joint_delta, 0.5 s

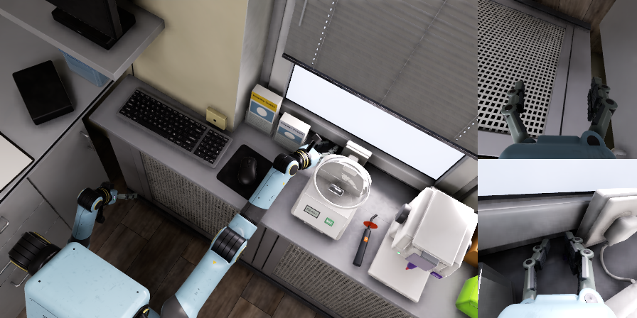R joints 111 4 18 -29 -43 -159, 966 -376 863, 84 -40 -36, -36 -92 15, 28. L joints 25 0 144 0 -112 15, 497 242 577, 57 0 -82, -22 96 -15, 104. Torso joints 66. Camera 89 -415 2329, 40 18 -90, 52 -85 7

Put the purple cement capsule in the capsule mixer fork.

R491498566569385492480 L501500500500499500500
